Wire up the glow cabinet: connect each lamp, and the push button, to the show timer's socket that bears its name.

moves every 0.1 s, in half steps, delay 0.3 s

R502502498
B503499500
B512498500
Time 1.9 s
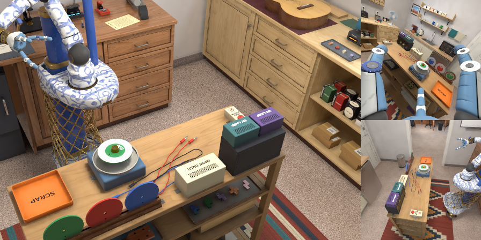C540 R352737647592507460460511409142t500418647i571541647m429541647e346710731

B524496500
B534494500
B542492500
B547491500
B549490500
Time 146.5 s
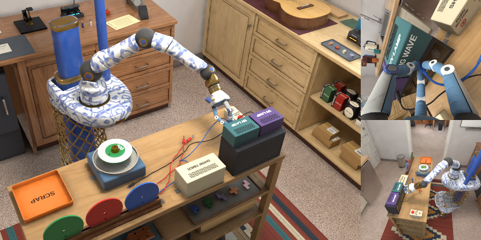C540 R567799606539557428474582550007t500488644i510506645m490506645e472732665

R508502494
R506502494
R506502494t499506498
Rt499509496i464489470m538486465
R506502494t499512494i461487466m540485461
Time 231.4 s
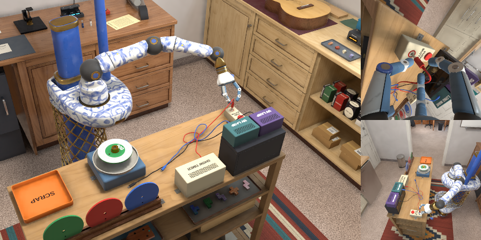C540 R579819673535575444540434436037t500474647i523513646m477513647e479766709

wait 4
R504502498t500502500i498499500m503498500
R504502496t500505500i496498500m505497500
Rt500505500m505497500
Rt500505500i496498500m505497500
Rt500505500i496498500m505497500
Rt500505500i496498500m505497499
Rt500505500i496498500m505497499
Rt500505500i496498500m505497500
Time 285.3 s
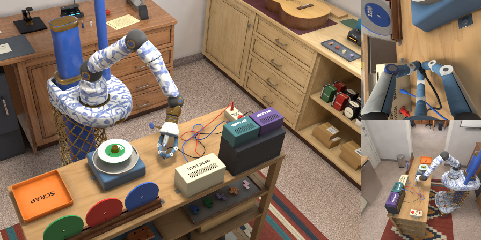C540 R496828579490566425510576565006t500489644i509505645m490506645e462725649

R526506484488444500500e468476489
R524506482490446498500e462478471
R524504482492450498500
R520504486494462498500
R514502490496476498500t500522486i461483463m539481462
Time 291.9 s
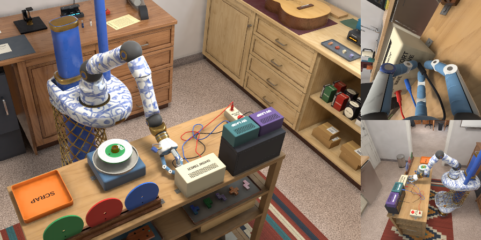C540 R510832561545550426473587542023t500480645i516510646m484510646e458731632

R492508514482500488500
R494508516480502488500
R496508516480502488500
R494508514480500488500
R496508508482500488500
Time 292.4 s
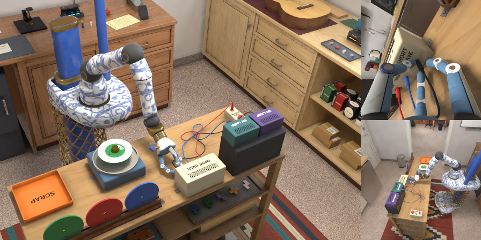C540 R508833564549538421480593532027t500479647i518511646m482511646e462736632

R500508502486502490500
R504506498490502494500
hold
hold
hold
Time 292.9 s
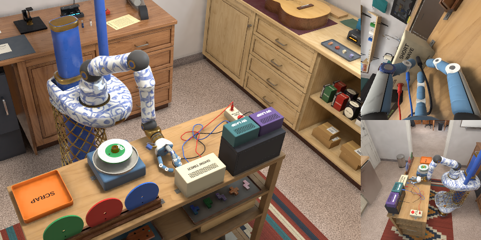C540 R507833567550521416489598518027t500479647i518511646m482511646e466742631

hold
hold
hold
R500506498
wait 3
R502506498
R500506498
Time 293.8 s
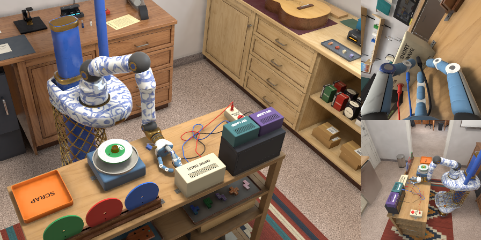C540 R507833567550519416490598516027t500479647i518511646m482511646e467744631

hold
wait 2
Rt500511500i490494500m510494500
hold
Ri488493498m511493498
Ri492495497m508495497
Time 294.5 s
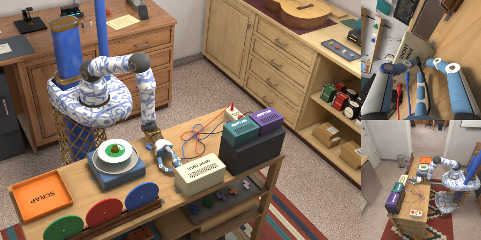C540 R507834567550519416490598516026t500479647i518511646m482511646e467744631

hold
Rt500503499i493496497m509495497
Rt500504498i490495495m512494495
Rt500505498i486494493m515492493
R502504496t500507497i483493490m517492490
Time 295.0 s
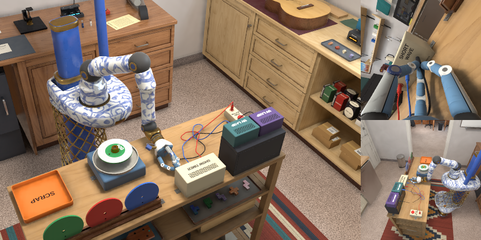C540 R507834567550519416490598516003t500489647i508504646m492504646e467744631

Rt500508496i480494488m519492488
Rt500510495i479495487m519494488
hold
hold
R504504494
R506504494
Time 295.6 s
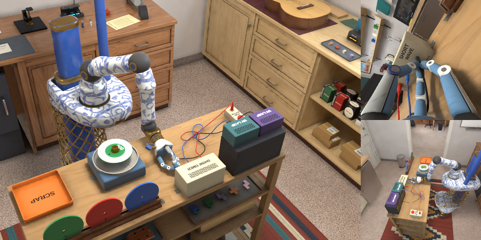C540 R507833567550519416490598516002t500489647i508503646m493503646e467744631

R506504490
R508504488
R510504486
R512504484t500501500i495499497m504499497
R512502482i491498495m506497495
R510502480t500502499i488496493m509496493
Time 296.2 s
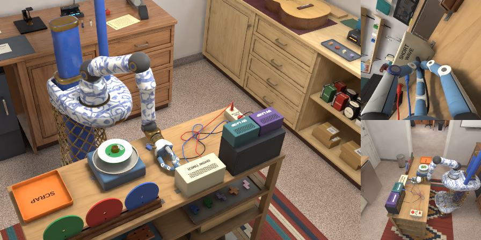C540 R507834567550519416490598516002t500490647i508503646m493503646e467744631

Ri485495492m512494492
Rt500504499i484494492m516493492
Rm515494494
hold
Rt500498499i505504502m496504502
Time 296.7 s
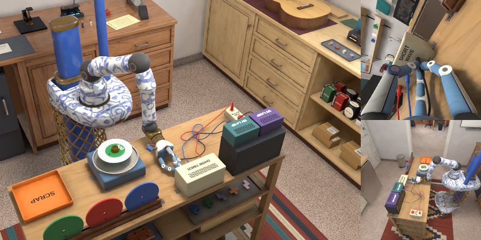C540 R508833565550519416490598516002t500489647i507503644m492504644e467744630

Rt500491498i511508501m490508501
R506504490t500485498i517511501m484511501
R500506500t500485499i513507500m488507500
R498504506t500494500i505503500m495503500
Rt500501501m500499500
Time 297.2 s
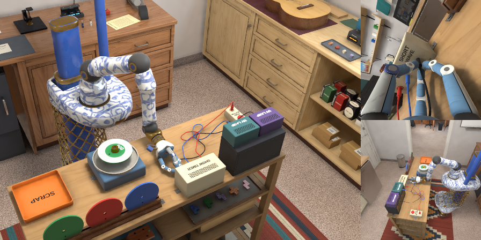C540 R508833564550519416490598516022t500480646i516509646m484510646e467744630

R500504502i499499500m501499500
R500502502
R500500502
R496490506502500502500
R492476514506500504500
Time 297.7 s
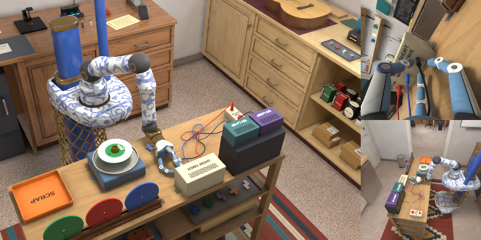C540 R507833566550519416490598516032t500476646i521512646m479512646e467744630

R488462524518500510500
R484456530528500516500
R484464524528500516500
R490478516520500512500
R498494506512500508500
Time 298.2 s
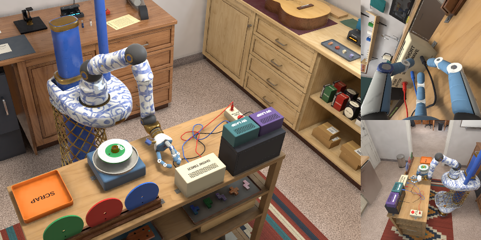C540 R505827570549529418485596524032t500476646i521512646m479512646e463735634

hold
hold
hold
R500500500t500494500i505503500m494503500
R498496502502502500500t500488500i510506500m490506500
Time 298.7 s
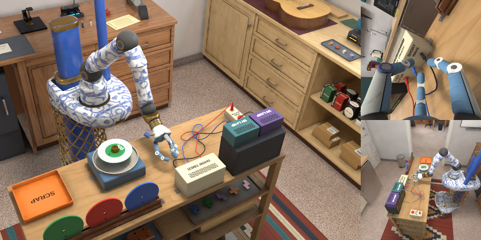C540 R503823574546543422478591536032t500476646i521512646m479512646e454723639

R496488508506504502500t500484500i514508500m486508500
R492478516510506504500t500483500i516509500m484509500
R484464524512508506500t500483500i516509500m484509500
R480456530516512508500t500483500i516509500m484509500
R479452536520514508500t500487500i513508500m487507500
R477450538520514510500t500492500i508505500
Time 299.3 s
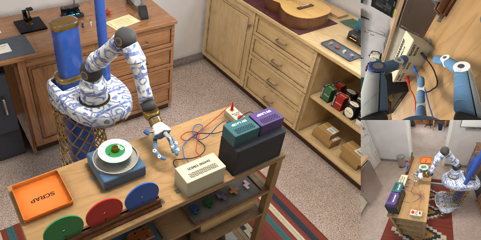C540 R501819577543547423478588541070t500456647i537521646m463521647e449716645

R477450536520512510500
R477450536520512508500m499501500
R479450534520514508500
R479454534520514510500
R484462528518510508500
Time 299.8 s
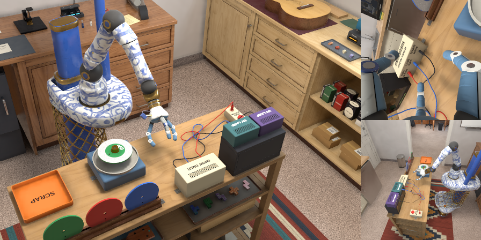C540 R495807585532561427477580556103t500441647i551530647m449529647e437706657

R488472522514508506500
R492484512508506504500
R498492506
R502500500502502502500
R502502498502500502500
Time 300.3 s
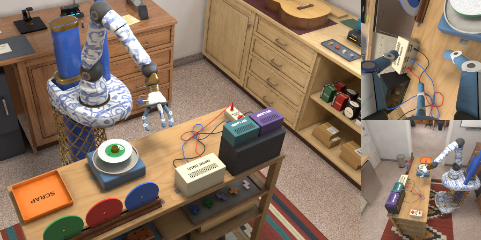C540 R489796594522573435478569569103t500440647i552530647m448530647e424701663

hold
hold
hold
hold
hold
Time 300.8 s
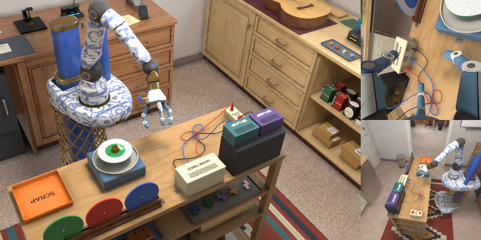C540 R489795595520574436478567571103t500440647i552530647m448530647e423701664

hold
hold
hold
hold
hold
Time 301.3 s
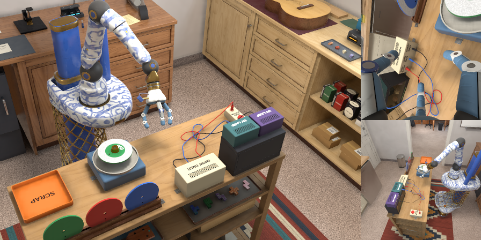C540 R489795595520574436478567571103t500440647i552530647m448530647e423701664

hold
hold
hold
hold
hold
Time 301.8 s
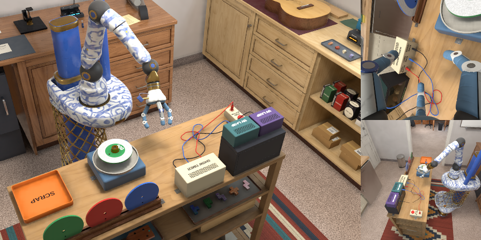C540 R489795595520574436478567571103t500440647i552530647m448530647e423701664

done
